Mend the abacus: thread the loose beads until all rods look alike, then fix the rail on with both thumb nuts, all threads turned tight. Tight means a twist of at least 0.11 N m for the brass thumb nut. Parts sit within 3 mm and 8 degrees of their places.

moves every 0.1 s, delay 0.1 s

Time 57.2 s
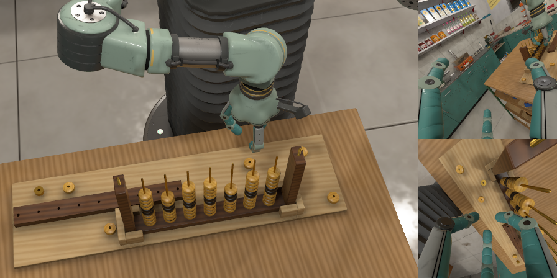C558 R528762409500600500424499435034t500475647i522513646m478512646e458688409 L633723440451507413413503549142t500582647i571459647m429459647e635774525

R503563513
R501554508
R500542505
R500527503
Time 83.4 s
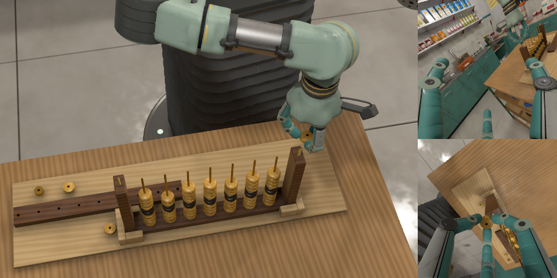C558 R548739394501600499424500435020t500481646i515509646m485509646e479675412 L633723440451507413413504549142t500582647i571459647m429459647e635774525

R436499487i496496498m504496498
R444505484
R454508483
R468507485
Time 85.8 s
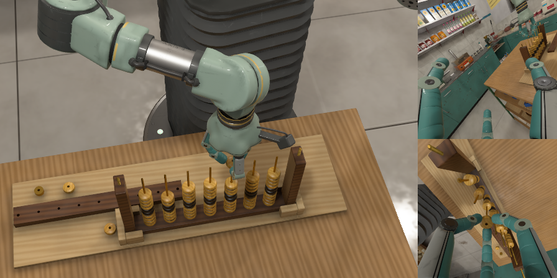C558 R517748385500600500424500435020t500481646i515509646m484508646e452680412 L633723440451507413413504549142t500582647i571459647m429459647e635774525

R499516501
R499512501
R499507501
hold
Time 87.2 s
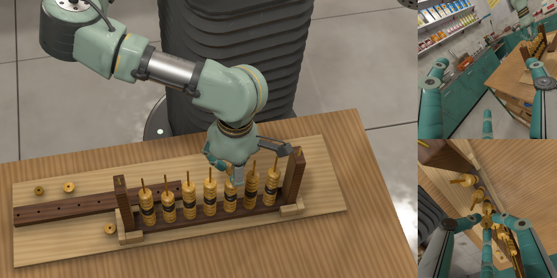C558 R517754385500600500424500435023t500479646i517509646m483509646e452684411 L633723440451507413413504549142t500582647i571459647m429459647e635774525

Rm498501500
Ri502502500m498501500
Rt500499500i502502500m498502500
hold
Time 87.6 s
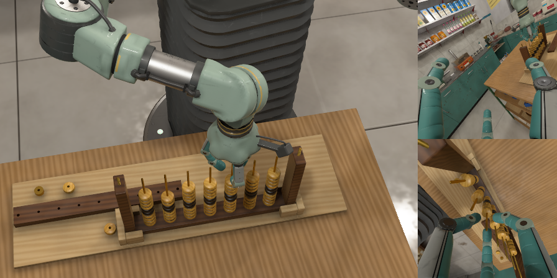C558 R517754385500600500424500435028t500477647i519511646m481511646e452684411 L633723440451507413413504549142t500582647i571459647m429459647e635774525

hold
Ri501501500
Rm499500500
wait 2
R498492501t500498500i502501500m498501500
R498485501
R496476502500501500500t500498500
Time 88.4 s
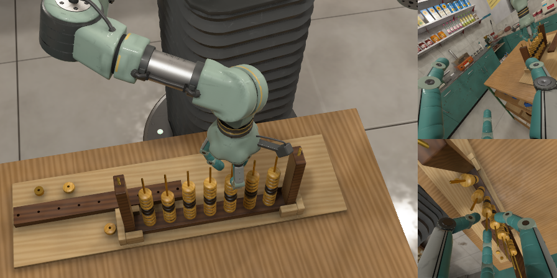C558 R517754385500600500424500435031t500477646i521512646m480512646e452684411 L633723440451507413413504549142t500582647i571459647m429459647e635774525

R491472505500502500500
R477473511500507500500
R462479517500512500500
R446486520500516500500
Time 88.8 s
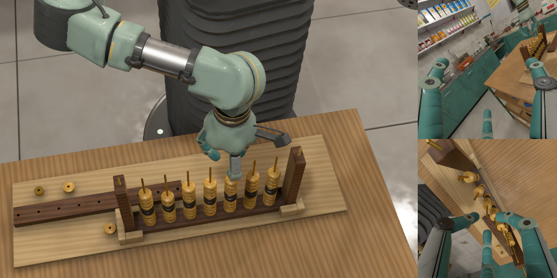C558 R515746386500600500422500437034t500475647i522512646m478512646e449679413 L633723440451507413413504549142t500582647i571459647m429459647e635774525

R437493521500518500500
R432501519500519500500
R431509517501520500500
R432516514501520500500
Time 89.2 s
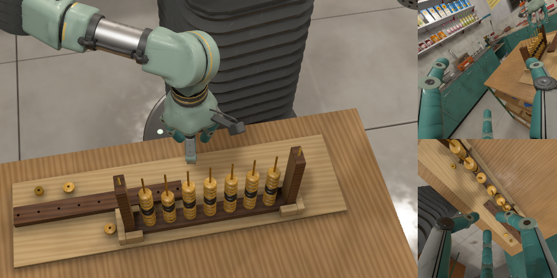C558 R493743393501600499410500456034t500475647i522512646m478512646e425680423 L633723440451507413413504549142t500582647i571459647m429459647e635774525

R434522512501520500500
R436527510500520501500
R437531508500520501500
R439535507500520501500
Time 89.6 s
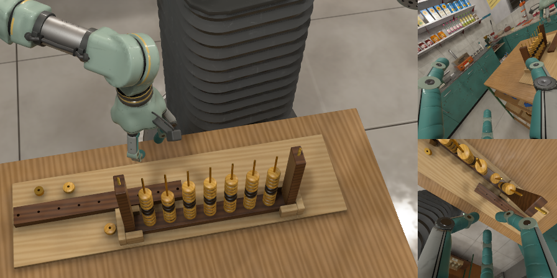C558 R474749396501600500403501475034t500475647i522512646m478512646e412686431 L633723440451507413413504549142t500582647i571459647m429459647e635774525

R440538505500520500500
R443541504500520500500
R445544502500520500500
R448547502500520501500
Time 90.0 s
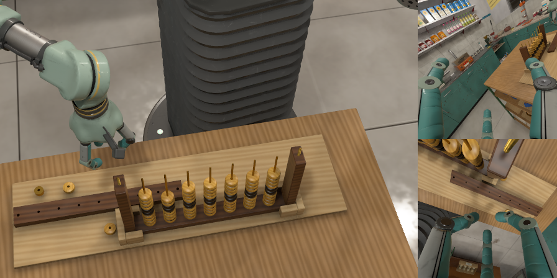C558 R454762398501600500400501499034t500475647i522512646m478512646e399696442 L633723440451507413413504549142t500582647i571459647m429459647e635774525

R452549501500520501500
R459548500500518501500
R468544500500516500500
R479534500499512500500
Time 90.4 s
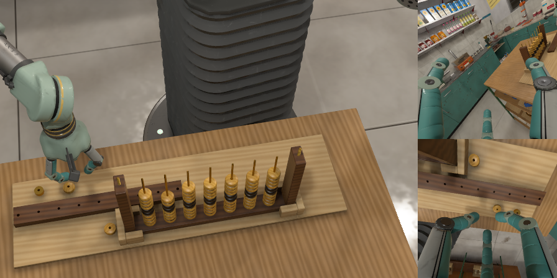C558 R437779398500600500402500521034t500475647i522512646m478512646e392704451 L633723440451507413413504549142t500582647i571459647m429459647e635774525

R488523501499508500500
R495513501
R498507501500502500500
R500503501
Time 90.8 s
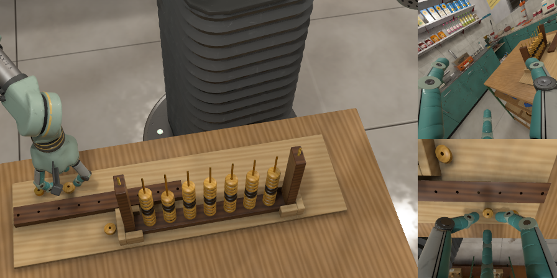C558 R432789398500600500405500532034t500475647i522512646m478512646e392706452 L633723439451507413413504549142t500582647i571459647m429459647e635774525

R500502501500501500500
hold
hold
hold
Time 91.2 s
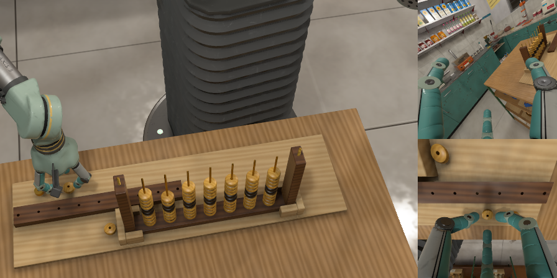C558 R431790398500600500406500533034t500475647i522512646m478512646e392707452 L633723440451507413413504549142t500582647i571459647m429459647e635774525

hold
hold
hold
hold
R502498501
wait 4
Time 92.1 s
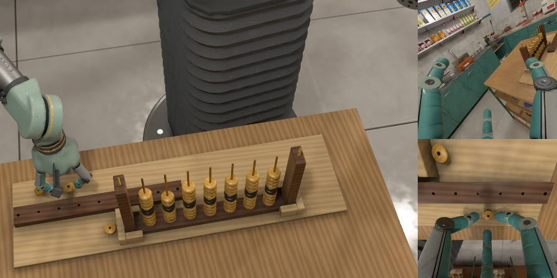C558 R432790398500600500406500533034t500475647i522512646m478512646e392707451 L633723440451507413413504549142t500582647i571459647m429459647e635774525

R500504501
R500510501
R500516501
R500517501
R501514502499500501500
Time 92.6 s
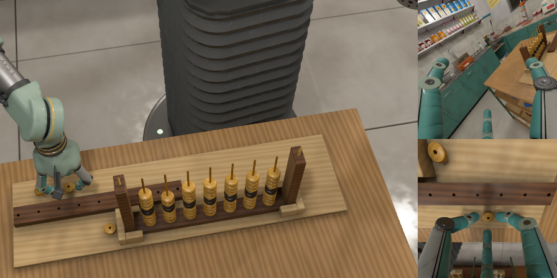C558 R432793398500600500406500533034t500475647i522512646m478512646e393707450 L633723440451507413413504549142t500582647i571459647m429459647e635774525

R501510501
R501506501
R500503501
hold
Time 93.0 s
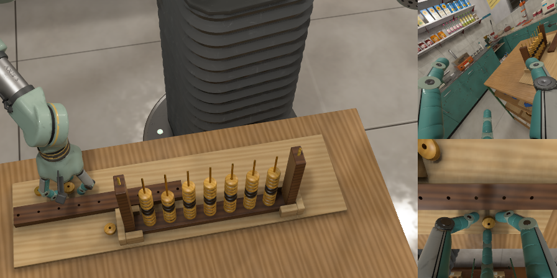C558 R432797398500600499406500533034t500475647i522512646m478512646e393708449 L633723440451507413413504549142t500582647i571459647m429459647e635774525

hold
Rt500503500i497498500m503499500
Rt500504500i496498500
Rt500504500m503498500
Rt500504500i496498500m503498500
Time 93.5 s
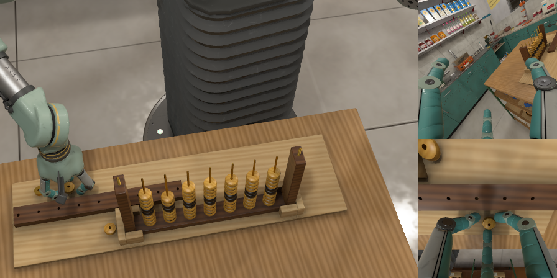C558 R432797398500600499406500533029t500477646i520511646m480512646e393708449 L633723440451507413413504549142t500582647i571459647m429459647e635774525

Rt500504500i496498500m503498500
Rt500504500m503498500
Rt500502499i497499499m502499499
Rt500504498i494496497m506497497
Rt500504498
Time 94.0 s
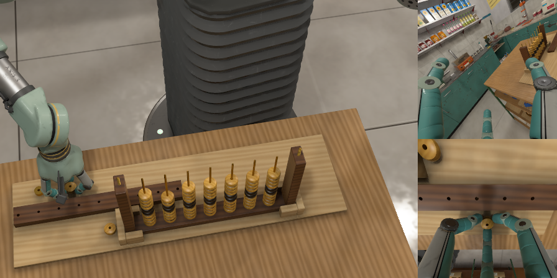C558 R432797398500600499406500533022t500481646i516509646m483510646e393708449 L633723440451507413413504549142t500582647i571459647m429459647e635774525

Rt500505499m506497498
Ri494497498
hold
hold
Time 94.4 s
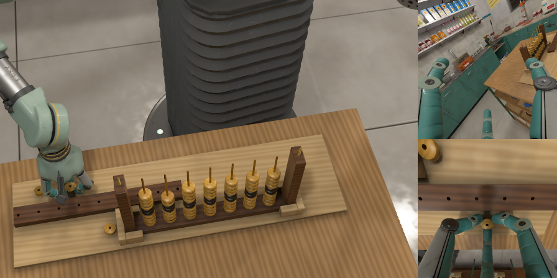C558 R432797398500600499406500533020t500482646i516509646m484510646e393708449 L633723440451507413413504549142t500582647i571459647m429459647e635774525

hold
R500495502
R502487502
R508474500
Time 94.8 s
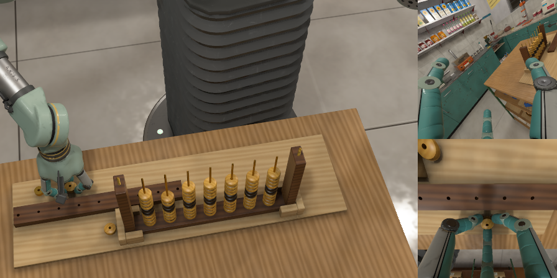C558 R432796398500600499406500533020t500482646i516509646m484510646e393708449 L633723439451507413413504549142t500582647i571459647m429459647e635774525

R516461499
R525451497t500503498i495498498m505497498
R532447495t500502498i496499498m503497498
R537446494i496498498m504497498
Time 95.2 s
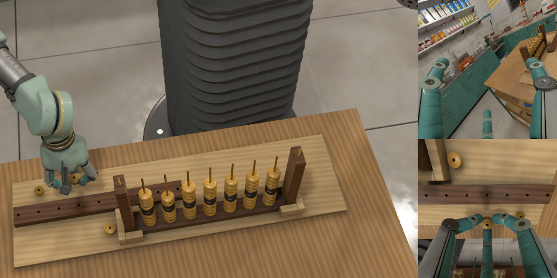C558 R439782397500600499406500533021t500482646i515509646m483510646e394705448 L633723440451507413413504549142t500582647i571459647m429459647e635774525

R539447494501500500500t500503499m505497498
R541447493
R542449492
R544450491e528474471
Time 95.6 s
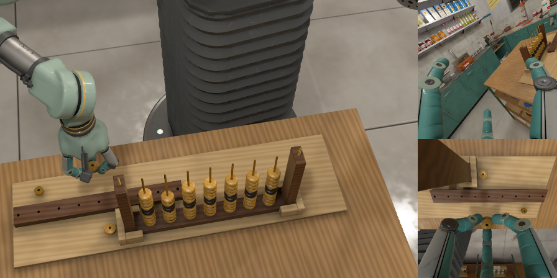C558 R451767394500600500406500534021t500481646i515509646m483509646e398701443 L633723439451507413413504549142t500582647i571459647m429459647e635774525

R545452490e532470471
R547453488e536471470
R548456487e539472471
R549459484500500499500
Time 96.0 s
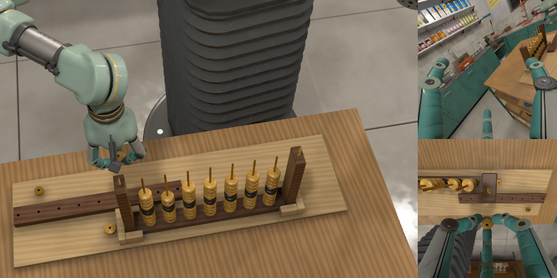C558 R466752390500600500406500533021t500482646i515509646m483509646e407691433 L633723440451507413413504549142t500582647i571459647m429459647e635774525

R548464482
R543473481
R535482482
R524491485
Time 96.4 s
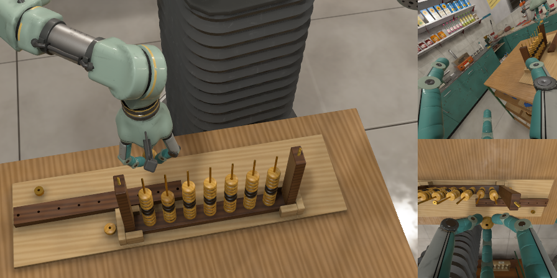C558 R481741384500600500406500534021t500482646i515509646m483509646e421683424 L633723440451507413413504549142t500582647i571459647m429459647e635774525

R515497489
R507500493
R503501496
R501500498
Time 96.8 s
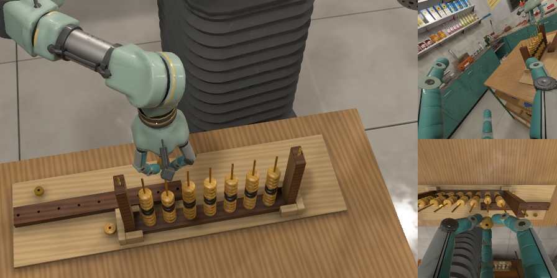C558 R487740380500600500406500533021t500482646i515509646m483509646e428682420 L633723440451507413413504549142t500582647i571459647m429459647e635774525

hold
R500499500
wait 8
R499499501
hold
hold
R498505501
